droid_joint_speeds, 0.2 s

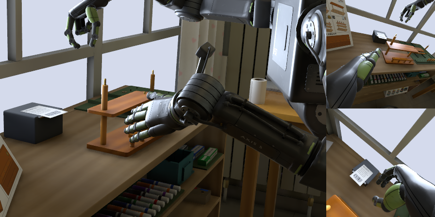R joints 88 39 -69 84 69 -85 55, 594 -187 259, -12 21 -97, 98 -16 -16, 29, tips 15 25 124, 24 69 125, 6 69 125, -10 40 66, -21 39 59. L joints -6 51 11 122 102 -72 20, 336 202 159, -34 -75 -57, -93 37 7, 28, tips 56 -104 74, 26 -141 100, 4 -153 102, -18 -145 97, -40 -123 85. Torso joints 388. Base. Camera 372 1247 469, 0 -97 -26, -100 -1 6

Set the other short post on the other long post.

[-0.58, 0.34, 0.88, -0.59, 0.03, 0.17, -1.26, 0.70, 0.000, 0.000, 0.000, 0.000, 0.000, 0.000, 0.000, 0.000, 0.000, 0.000, 0.000, 0.000, 0.000, 0.000, 0.000, -0.01, 0.00, -0.01, 0.00, 0.00, 0.01, -0.01, 0.71, 0.000, 0.000, 0.000, 0.000, 0.000, 0.000, 0.000, 0.000, 0.000, 0.000, 0.000, 0.000, 0.000, 0.000, 0.000, 0.005, 0.000, 0.000, 0.00]
